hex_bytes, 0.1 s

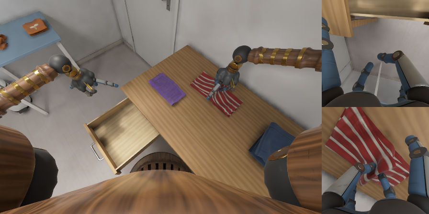R 390 754 521, 0 100 0, -65 0 76, 1, tips 0 -9 179, 116 0 177, 0 11 180, -116 0 177. L -420 721 503, 7 97 24, 1 24 -97, 24, tips 0 22 179, 146 0 158, 0 -22 179, -146 0 157. Base. Head 0 63. Camera 1591, 0 89 45, 100 0 0

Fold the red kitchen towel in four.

801801786800800800FFF800800800800800800800800800800800800800800800800800800E00800800800800800800800800800800800800800800800800800
